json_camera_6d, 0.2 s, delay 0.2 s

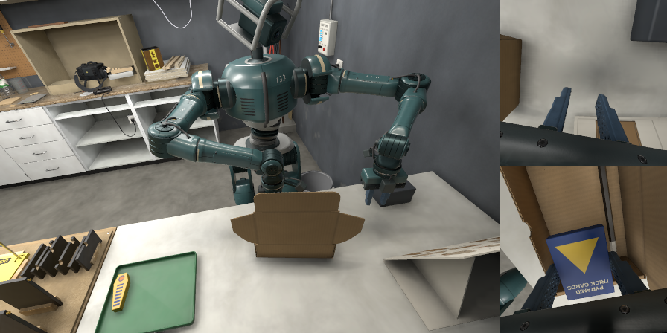R 81 154 763, 10 79 60, -8 61 -79, 65. L 403 110 738, 11 78 61, 99 -5 -11, 35. Base. Camera 711, -10 -79 -61
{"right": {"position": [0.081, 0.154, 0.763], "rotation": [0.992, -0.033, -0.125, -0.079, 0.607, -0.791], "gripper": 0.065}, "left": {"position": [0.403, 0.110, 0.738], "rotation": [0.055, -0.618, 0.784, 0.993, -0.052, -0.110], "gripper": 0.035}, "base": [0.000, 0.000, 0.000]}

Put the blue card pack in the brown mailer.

{"right": {"position": [0.084, 0.185, 0.786], "rotation": [0.992, -0.032, -0.124, -0.079, 0.606, -0.791], "gripper": 0.053}, "left": {"position": [0.403, 0.110, 0.738], "rotation": [0.054, -0.619, 0.783, 0.993, -0.052, -0.109], "gripper": 0.035}, "base": [0.000, 0.000, 0.000]}
